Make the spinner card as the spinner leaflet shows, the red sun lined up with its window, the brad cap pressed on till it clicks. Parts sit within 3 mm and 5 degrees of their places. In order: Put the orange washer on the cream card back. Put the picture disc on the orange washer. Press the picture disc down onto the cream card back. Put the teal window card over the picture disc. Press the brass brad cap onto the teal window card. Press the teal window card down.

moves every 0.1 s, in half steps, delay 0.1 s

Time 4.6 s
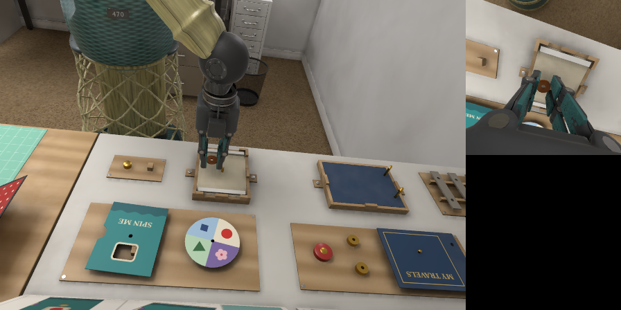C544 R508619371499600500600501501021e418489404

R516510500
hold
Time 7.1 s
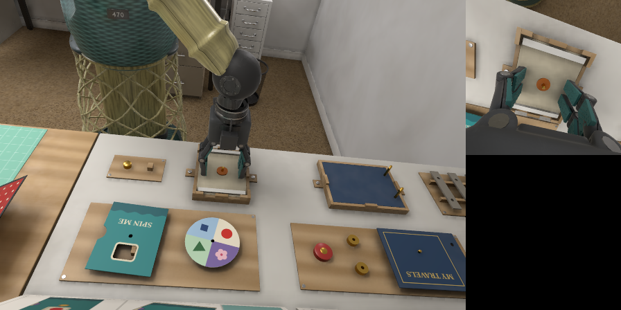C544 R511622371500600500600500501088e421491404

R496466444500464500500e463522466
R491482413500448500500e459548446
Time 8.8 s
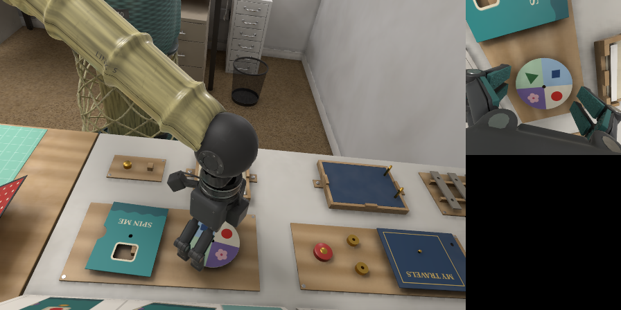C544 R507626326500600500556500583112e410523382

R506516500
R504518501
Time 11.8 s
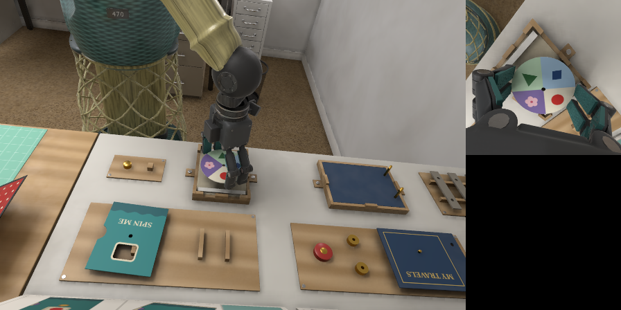C544 R511623370500600500543500410102e429488411

hold
hold
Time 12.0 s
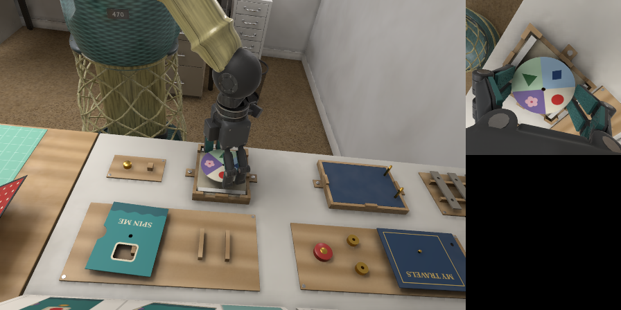C544 R511624371500600499539500408102e429487412

hold
R500502500
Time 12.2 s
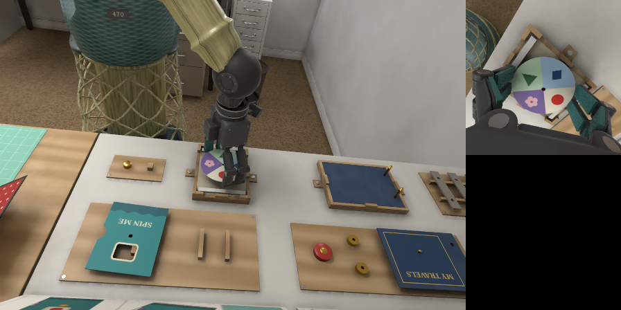C544 R511624371500600500540500408102e429488411

R498504499
R498508499
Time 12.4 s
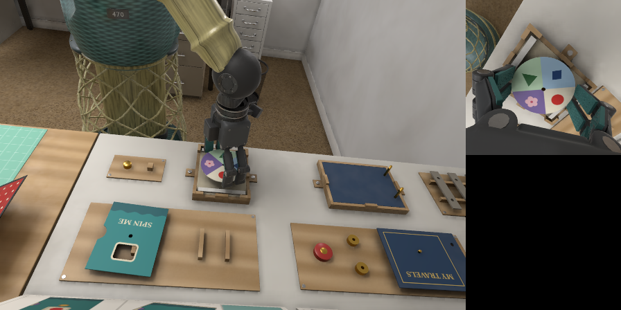C544 R511624371500600500540500408102e429488411

R498510499
R500510500
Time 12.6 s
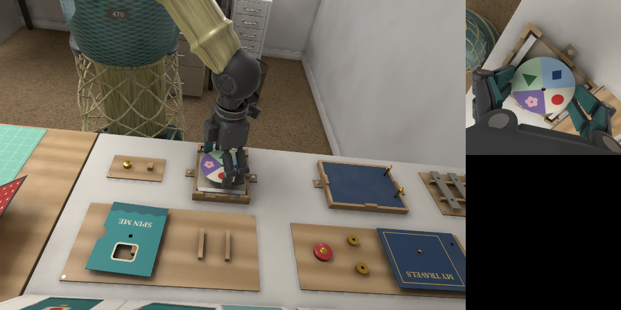C544 R511625371500600500540500408102e429488411

R500510500
hold
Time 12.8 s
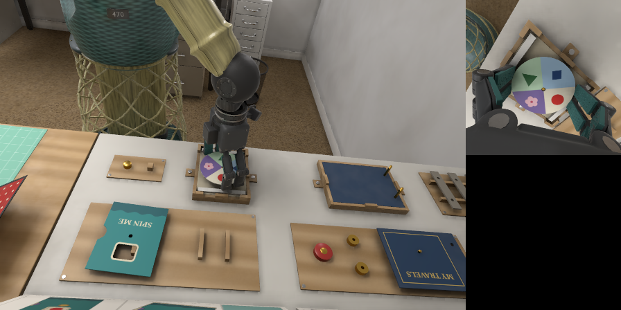C544 R511627371500600500540500408102e430489411

R500502500
R500500500
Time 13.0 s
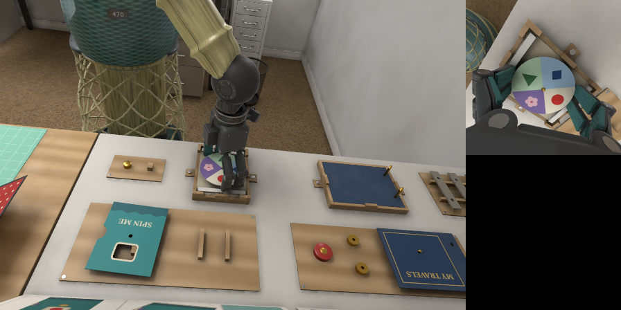C544 R511627371500600500540500408102e430489411

hold
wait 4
R500500500500500500510
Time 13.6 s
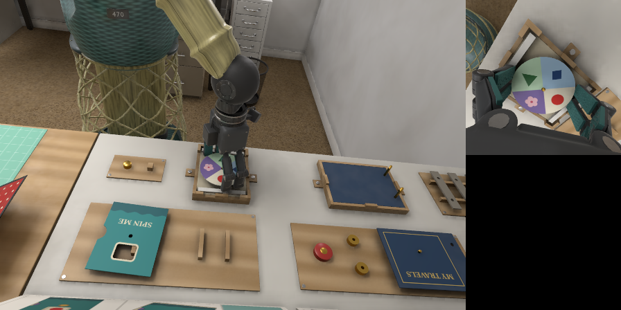C544 R511627371500600500540500408102e430489411

hold
hold
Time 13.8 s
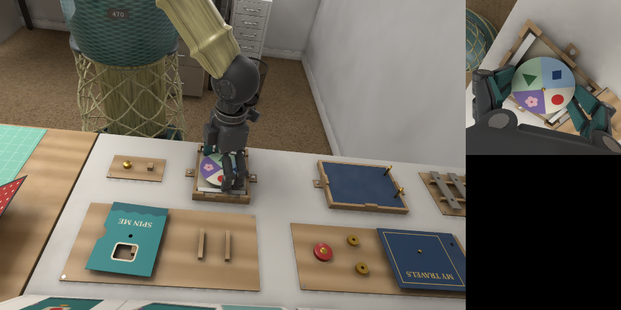C544 R511627371500600500540500408110e430489411

hold
R500492500
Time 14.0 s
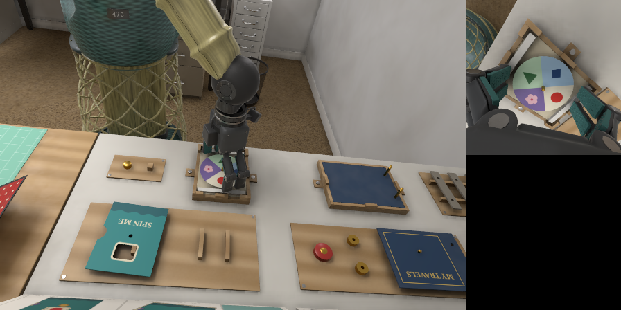C544 R511627371500600500540500408112e430489411

R500474500
R489462491500492500500
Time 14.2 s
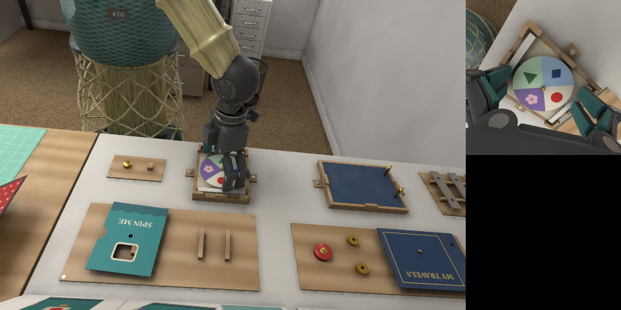C544 R511626371500600500540500408112e429488411

R463466463500474500500
R438478434500456500500e424504450
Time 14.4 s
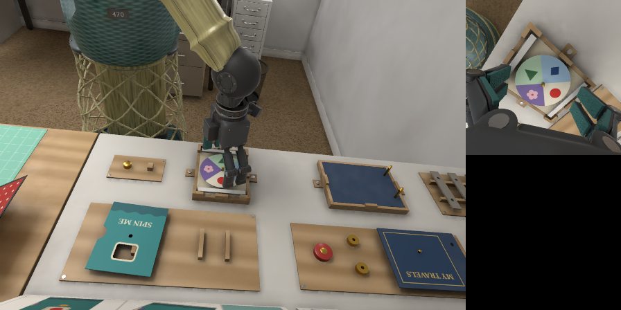C544 R509622369500600500544500410112e424486410

R426490418500446500500e410516439
R424498419500444500500e412526437
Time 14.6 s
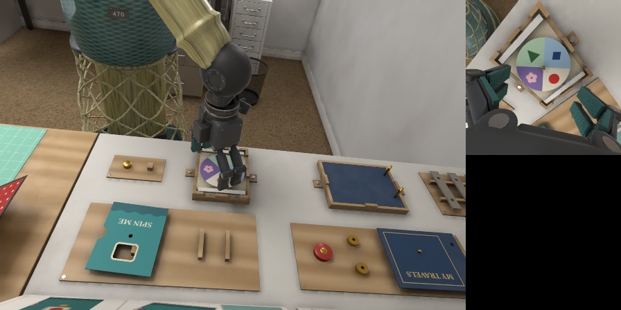C544 R502620361500600500560500420112e415488403

R426500420499442502500e413532441
R424504419499442502500
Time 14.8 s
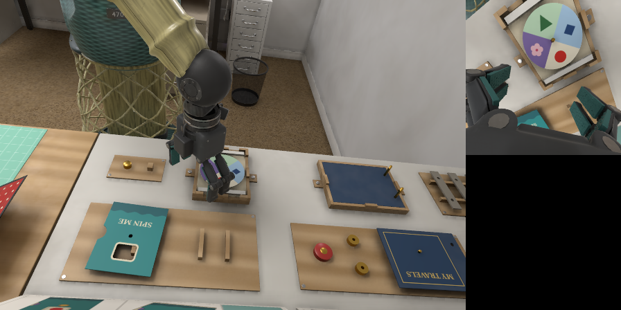C544 R494619352501600500576499435112e405491396

R423510418500444503500
R426512418499446502500
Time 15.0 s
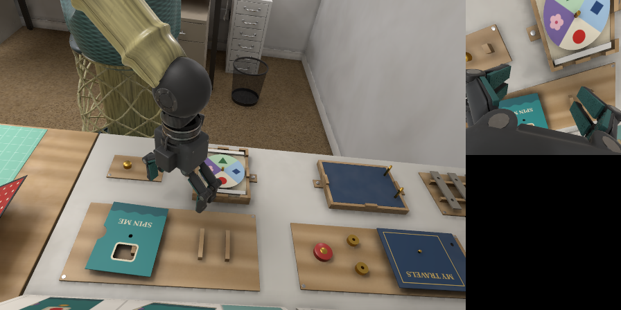C544 R486620343500600500588500453112e397495391

R429518423500446500500e427548456
R437520432500452500500e436550461
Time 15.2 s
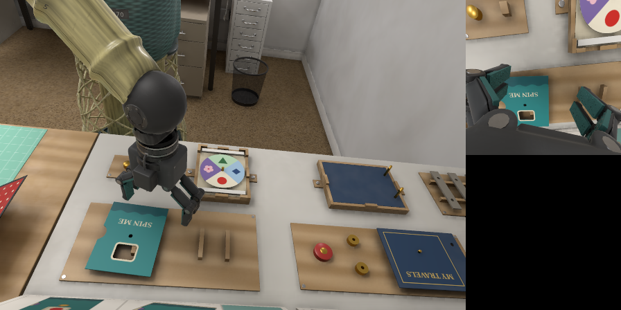C544 R478622334500600500596500472112e389500386

R454526450499466502500e460540473
R475522473499480502500e483524486
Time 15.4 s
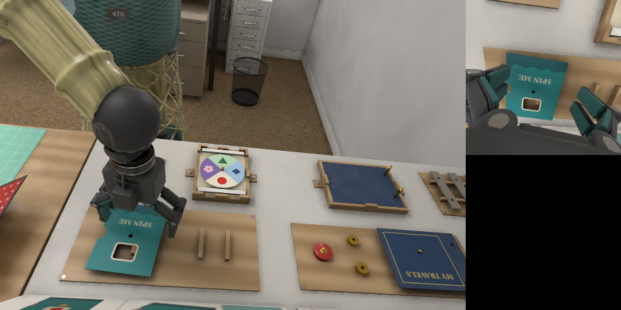C544 R471624327501600501599500488112e384505383

R492512491
hold
